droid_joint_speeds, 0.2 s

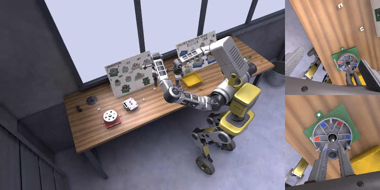R joints 115 -14 -112 63 -55 79 17, 429 127 134, 0 -1 -100, 78 -62 0, 22. L joints 132 46 -113 77 -65 104 -114, 472 308 285, 0 0 -100, 61 -80 0, 110. Torso joints 343. Base. Camera -298 1018 1371, 52 -38 -77, -67 -74 -9

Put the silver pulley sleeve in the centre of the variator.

[-0.03, -0.04, -0.01, -0.07, -0.01, 0.01, -0.02, 1.00, 0.00, 0.00, 0.00, 0.00, 0.00, 0.00, -0.01, 0.00, 0.000, 0.000, 0.000, 0.00]
